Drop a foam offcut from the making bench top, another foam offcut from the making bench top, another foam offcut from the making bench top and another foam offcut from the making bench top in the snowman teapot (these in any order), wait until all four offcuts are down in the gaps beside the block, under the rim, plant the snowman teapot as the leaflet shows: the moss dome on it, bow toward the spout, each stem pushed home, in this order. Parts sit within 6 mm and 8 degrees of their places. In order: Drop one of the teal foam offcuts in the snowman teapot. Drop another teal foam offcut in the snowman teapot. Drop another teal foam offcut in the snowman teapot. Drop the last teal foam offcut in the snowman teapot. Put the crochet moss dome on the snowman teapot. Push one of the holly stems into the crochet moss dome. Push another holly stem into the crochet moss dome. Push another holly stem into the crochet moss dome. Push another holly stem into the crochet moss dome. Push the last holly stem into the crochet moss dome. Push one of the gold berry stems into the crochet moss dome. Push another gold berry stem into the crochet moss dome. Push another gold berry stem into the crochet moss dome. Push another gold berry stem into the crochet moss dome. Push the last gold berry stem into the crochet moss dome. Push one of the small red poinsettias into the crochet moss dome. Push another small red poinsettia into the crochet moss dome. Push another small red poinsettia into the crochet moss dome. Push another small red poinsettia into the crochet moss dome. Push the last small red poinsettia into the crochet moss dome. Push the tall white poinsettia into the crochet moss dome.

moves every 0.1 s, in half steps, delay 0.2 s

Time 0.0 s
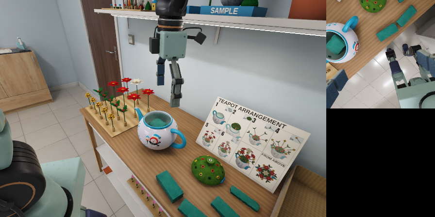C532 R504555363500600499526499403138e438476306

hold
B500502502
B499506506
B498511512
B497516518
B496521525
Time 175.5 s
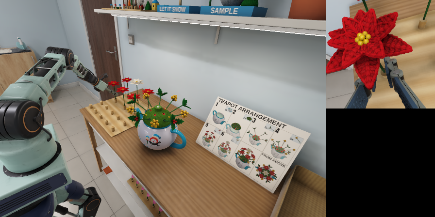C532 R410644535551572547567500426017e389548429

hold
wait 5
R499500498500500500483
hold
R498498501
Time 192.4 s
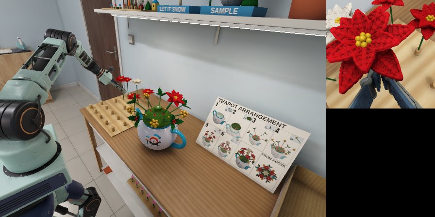C532 R434624510568572515522500402002e398530424

R519464474510514511500
R531448455517524518500
R540432439520532523500
R548422426522538526500
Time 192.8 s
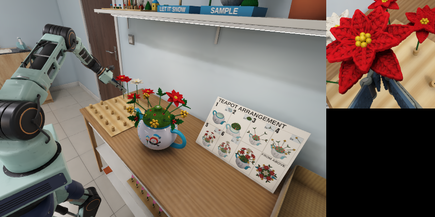C532 R436620507566574515516505401002e400524421

R552420417520544527500
R554422411517546524500e544426419
R554426405514548523500e538434419
R555434401512548521500e526442421
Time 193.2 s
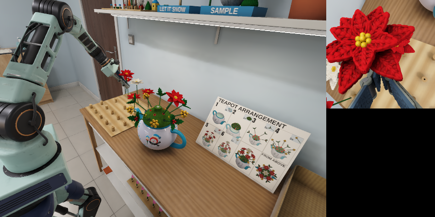C532 R446604491555583512487523404002e409504406

R554440399510548518500e517452426
R556444394507550514500e512458430
R557450389505550513500e507466436
R557460389501550510500e505472441
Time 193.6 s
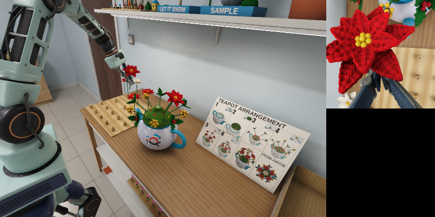C532 R457590469545589504450529418002e415490388

R556468387498548507500
R557476383498548505500
R557488383495546504500
R558502385494544500500
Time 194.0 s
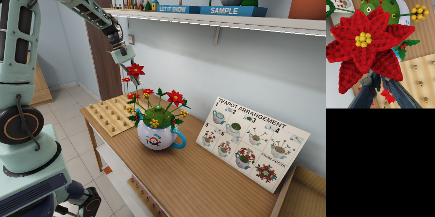C532 R469580445537592492422527443002e416483374

R555518390490540497500
R549534398490534495500
R541542416492526494500
R532542438494518496500
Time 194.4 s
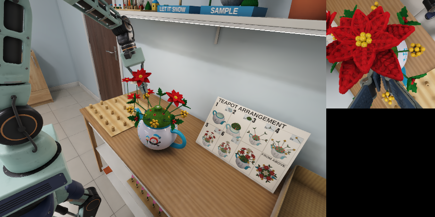C532 R481580420532592478408525471002e416481367

R520534461495510498500
R512524479
R505512490497502499500
hold
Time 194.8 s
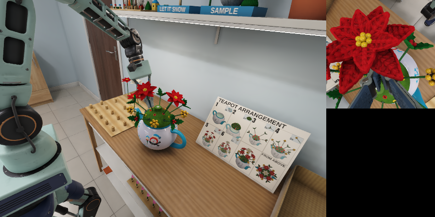C532 R488589405530590468405526483002e419482368

hold
hold
hold
hold
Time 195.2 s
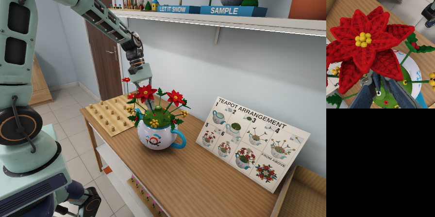C532 R489591404530589467405526484002e420482369

R503500501
hold
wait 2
R501504502
R504508505
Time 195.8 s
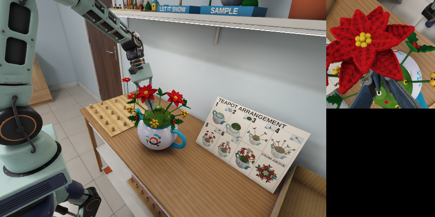C532 R489591404530589467405526484002e420482369

R505510507
R504512505
R501510504
R501506502
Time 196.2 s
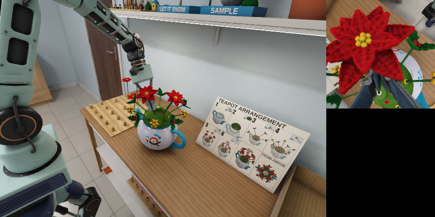C532 R490592405530589467405526484002e421483370

R501504502
R501504502
R501504502
R501506502
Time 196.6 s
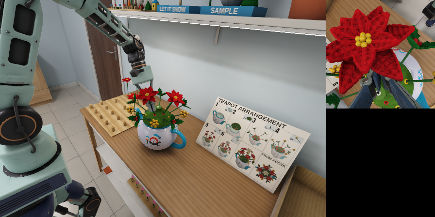C532 R490594405530589467405526484002e422483371

R502510506
R503516508
R504520511
R505522513
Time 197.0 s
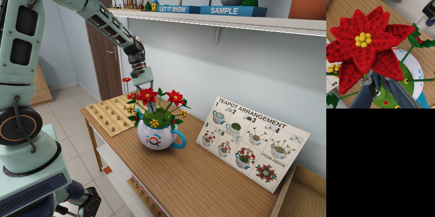C532 R490596406530589467405526484002e423484372

R504518511
R503512508
R501504504
hold
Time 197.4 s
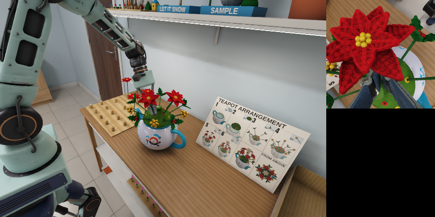C532 R491600408530589467405526484002e425486376

R501500502
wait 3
R500500500500500500511
hold
hold
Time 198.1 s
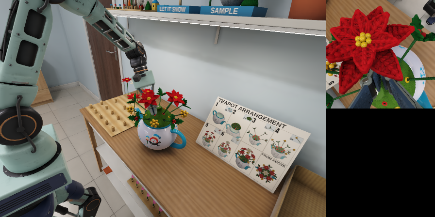C532 R491600409530589467405526484002e425487376

hold
R498496501
R495488504
R491474510
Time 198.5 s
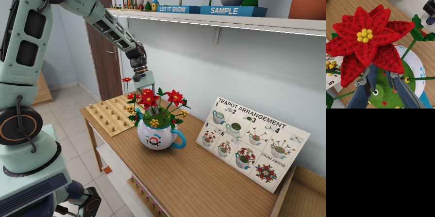C532 R491600409530589467405526484017e425487376

R486460515
R479448526501496502500
R474440541501490504500
R465440559502480506500
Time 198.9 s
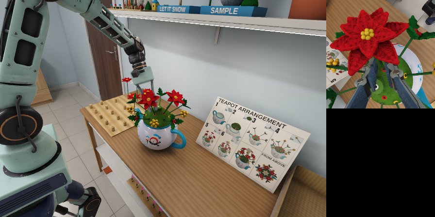C532 R489595411530589467405526484017e423485375

R458450574501468510500
R449466592503454514500
R443484604503442514500
R437502611503432514500
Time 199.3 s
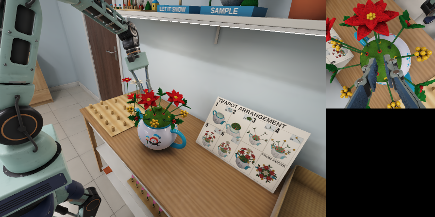C532 R482582423531591473407522470017e419483373

R434518614502426512500e509512520
R436528609503424509500
R437536611505422507500
R437542611505424502500
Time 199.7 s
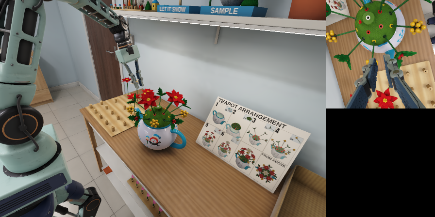C532 R469582447530595489431514429017e419485377

R439550610508424497500
R444552606509426495500
R444554608508426493500
R451558608509430489500
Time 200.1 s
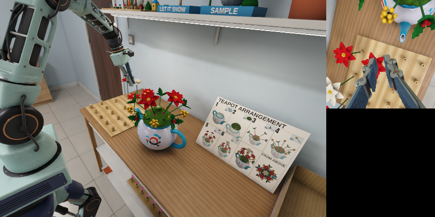C532 R456591471528595509481515403017e421490385

R451562608511430483500
R453562609512432481500e509550556
R457562608512438479500e508558559
R463566608514442478500e498564562
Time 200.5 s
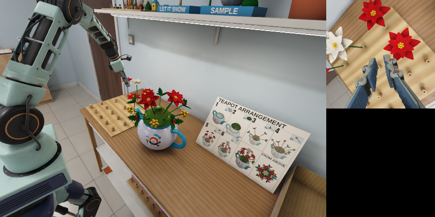C532 R444603495526592528535518408017e423499397

R466566609515444476500
R470566608514448474500
R475568610516452473500
R481564604517460475500
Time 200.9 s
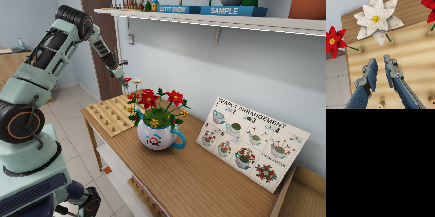C532 R436617519524585546574515435017e423513411

R487556591516466478500
R491542571513476483500
R495528548511484488500
R499516528506492492500
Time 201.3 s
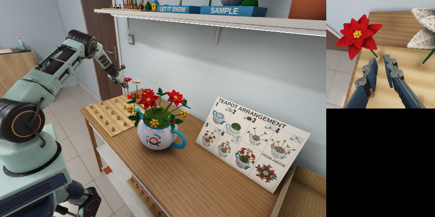C532 R431631541521576561592504462017e419533423

R502506512503496497500
hold
hold
hold
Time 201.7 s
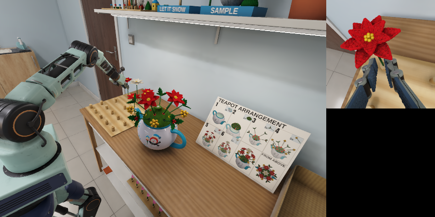C532 R430635549521572566595500470017e417541426

hold
R501506504
R503512509
R504520518
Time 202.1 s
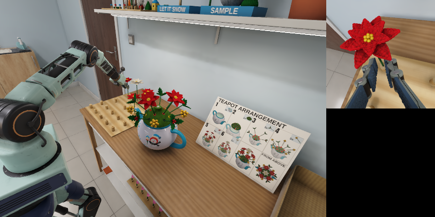C532 R430635549521572566595500470017e417541426

R506524523
R507528525
R506528523
R504522518
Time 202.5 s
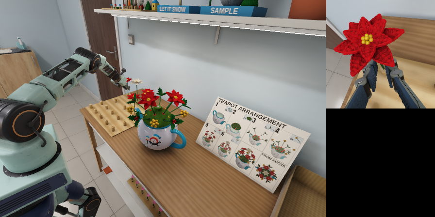C532 R431640553521572566595500470017e418548428

R502514512
hold
hold
R501498502
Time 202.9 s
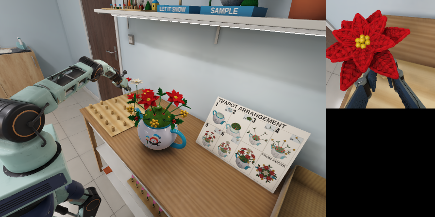C532 R432644556521572566595500470017e418558429

hold
hold
R500500500500500500483
hold
hold
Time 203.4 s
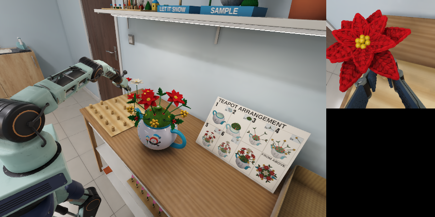C532 R432644556521572566595500470017e418559429

hold
hold
hold
R502496499
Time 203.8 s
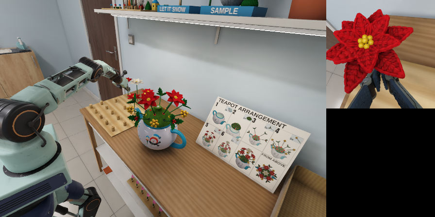C532 R432644556521572566595500470003e418559429

R502482499
R502462499
R500434500
R500418500
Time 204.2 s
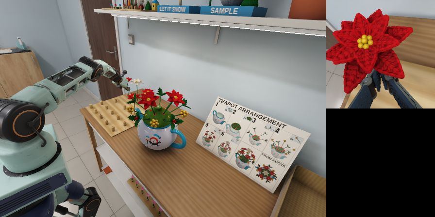C532 R432643556520572566595500470002e418558429

R497422499
R499446498
R500472500
hold
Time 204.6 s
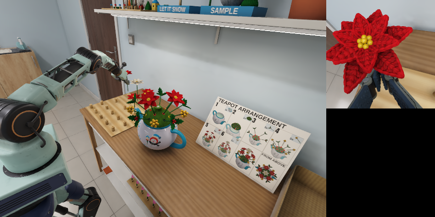C532 R432627556521572566595500470002e419547427

hold
hold
hold
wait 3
R501488489499504503500e509486495
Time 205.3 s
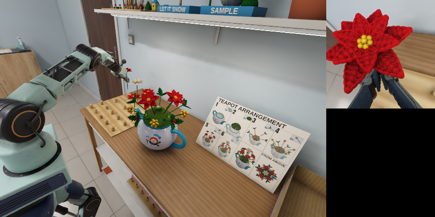C532 R432623556521572566595500470002e419545427

R502474474494508506500
R506454456489514510500
R510440437483520512500
R517428420479524514500
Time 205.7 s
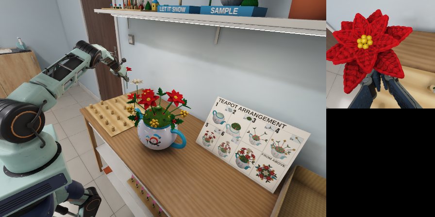C532 R432620552521575563594502466002e421541425

R527418406478530516500
R537420400479532514500
R546428400481534511500
R553432397480536509500
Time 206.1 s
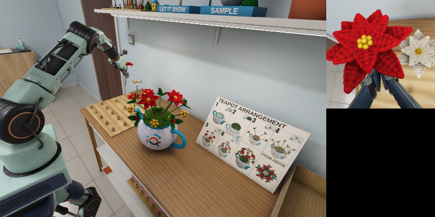C532 R437603534524584549585506447002e424524417

R558438399481534507500e517452456
R569444400484536503500e518454454
R573450399486536503500
R577456397485536501500
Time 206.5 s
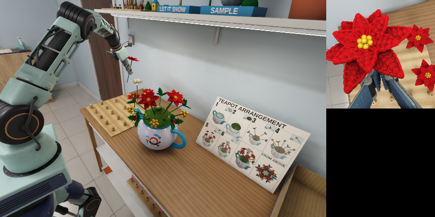C532 R449589512530590531568503427002e427509406

R580462400487536500500
R586468400489536498500
R588474400488534496500
R589482402488534496500
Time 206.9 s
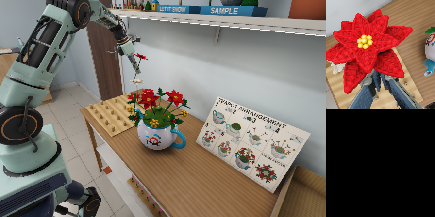C532 R466579490536592515546496411002e429500395

R591490401488536496500e521492474
R591500401488534496500
R593506402488534496500
R590516405485534494500
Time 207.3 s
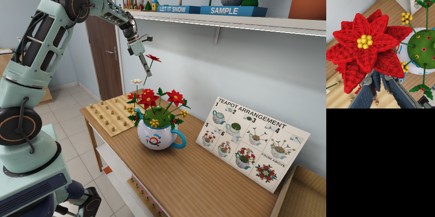C532 R485576467540592497521488403002e432496387

R584528407483534495500
R576538414484532497500
R563542425484528497500
R549542439485524499500
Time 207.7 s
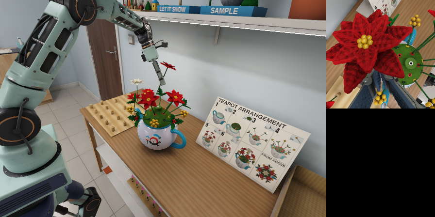C532 R504580446539589477496477403002e437497386

R534536457487518500500
R520524472491512499500
R509514484494506500500
R504506494
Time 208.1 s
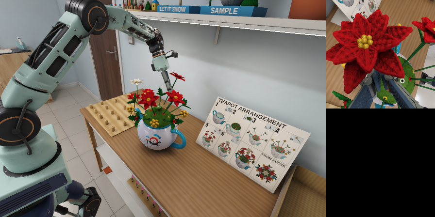C532 R514589434534586462480468408002e444504389

hold
R500500500
hold
hold
R502502499
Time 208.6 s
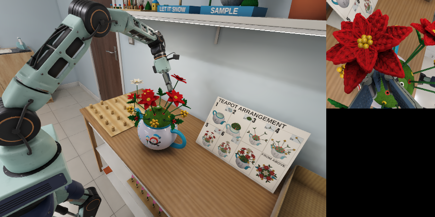C532 R514590433534585460478466409002e445506390

R501504497
R499508496e506500494
R495510498
R497510497
R497506499
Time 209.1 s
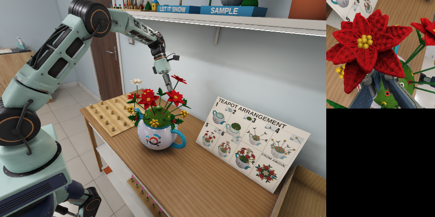C532 R514591432534585460479466408002e446506389

R497504499502502499500
hold
R497504499500500500500
R497506499
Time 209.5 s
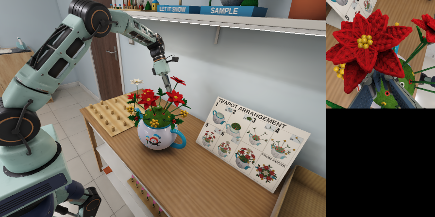C532 R514593432534585460478466408002e446505389

R495512498
R492516496
R492520494
R492520494
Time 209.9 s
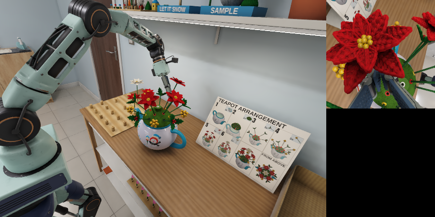C532 R513594432534585460478466408002e446505389

R492518494
R495512498
R497504499
hold
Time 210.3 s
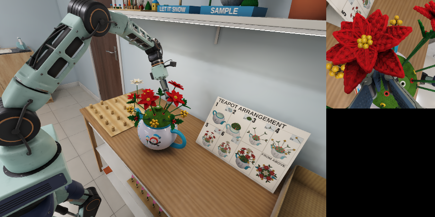C532 R511598430534585460478466408002e445505389

hold
R500500500500500500511
hold
hold
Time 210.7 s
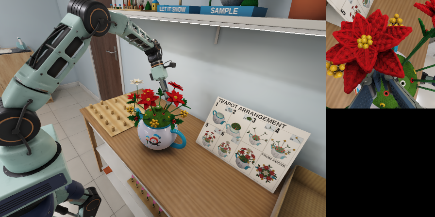C532 R511599430534585461478466408002e445505389

hold
hold
R497492503
R493482509
